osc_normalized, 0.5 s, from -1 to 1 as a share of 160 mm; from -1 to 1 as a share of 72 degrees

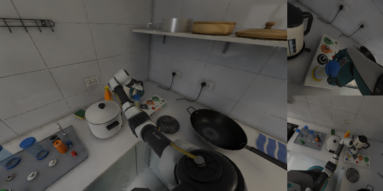R 551 -486 1005, 0 1 -100, -23 -97 -1, 56, tips 15 10 125, 24 81 125, 6 81 125, -10 43 56, -22 42 51. Base. Head -45 34. Camera 73 -67 1465, 56 -59 -58, -71 -71 3

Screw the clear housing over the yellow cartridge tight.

[0.004, 0.000, 0.003, 0.004, -0.016, 0.647, -0.17, -0.001, 0.009, 0.000, 0.001, 0.006, 0.000, 0.006, 0.007, 0.001, 0.002, -0.007, 0.030, -0.004, -0.007, 0.025, 0.000, 0.000, 0.000, 0.000, 0.000]
